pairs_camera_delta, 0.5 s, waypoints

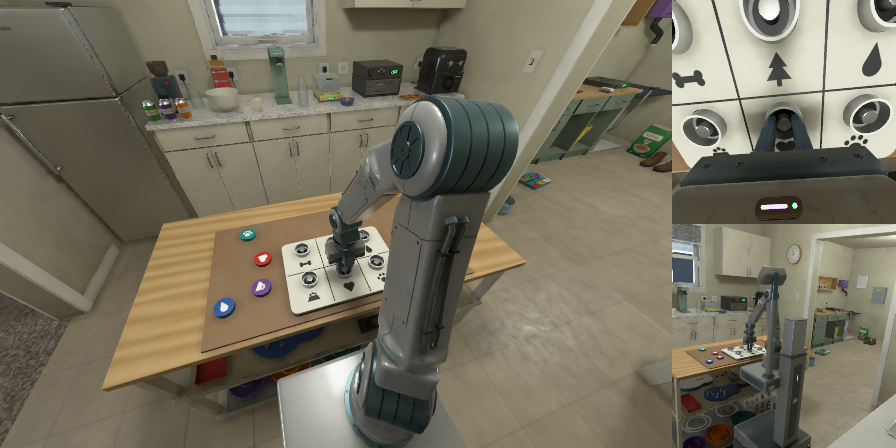R 27 146 725, 0 73 68, 96 -20 20, 21. Base. Camera 651, 0 -73 -69

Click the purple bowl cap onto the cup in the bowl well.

position x=-7 y=-18 z=-19 rotation rx=+0.0 ry=+0.0 rz=+0.7 | base forward=+0 left=+0 turn_left=+0.0
